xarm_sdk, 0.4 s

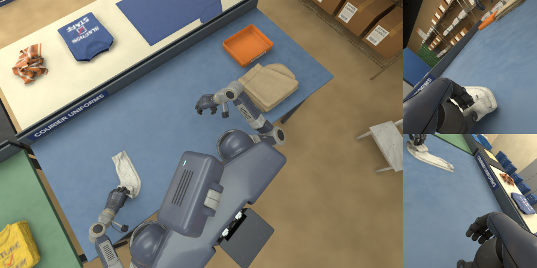R 332 -345 973, 0 0 -100, 79 61 0, 44, tips 15 17 124, 21 76 125, 4 76 125, -13 77 122, -28 79 109. L 371 238 839, 16 -27 -95, -45 84 -31, 3, tips 17 -42 121, 21 -60 125, 4 -60 124, -13 -57 122, -28 -58 109. Base. Camera 17 27 2016, 23 -24 -94, -74 -67 -1
right.set_servo_cartesian([332.4, -345.1, 973.4, -180.0, -0.2, 127.4])
right.set_gripper_position(388)
right.move_thumb(15.2, 17.3, 124.5)
right.move_index(21.2, 75.9, 125.3)
right.move_middle(4.1, 76.3, 125.4)
right.move_ring(-12.5, 76.9, 122.1)
right.move_little(-27.7, 78.6, 108.9)
left.set_servo_cartesian([371.4, 238.3, 838.8, -161.8, 0.8, -151.5])
left.set_gripper_position(29)
left.move_thumb(16.6, -42.0, 121.4)
left.move_index(21.3, -60.3, 124.7)
left.move_middle(4.0, -60.3, 124.4)
left.move_ring(-13.0, -56.9, 121.7)
left.move_little(-27.5, -58.4, 109.3)
base.move(0.0, 0.0, 0.0)

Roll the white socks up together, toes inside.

right.set_servo_cartesian([332.5, -345.3, 973.3, -180.0, -0.2, 127.4])
right.set_gripper_position(390)
right.move_thumb(15.3, 17.1, 124.5)
right.move_middle(4.1, 76.2, 125.4)
right.move_ring(-12.5, 77.1, 122.1)
right.move_little(-27.6, 78.5, 108.9)
left.set_servo_cartesian([373.4, 235.3, 848.7, -171.5, 1.3, -149.9])
left.set_gripper_position(0)
left.move_thumb(16.6, -52.2, 117.3)
left.move_index(20.1, -51.9, 121.5)
left.move_middle(4.2, -56.3, 122.7)
left.move_ring(-12.9, -56.3, 121.5)
left.move_little(-27.6, -58.8, 109.3)
base.move(0.1, 0.0, 0.0)
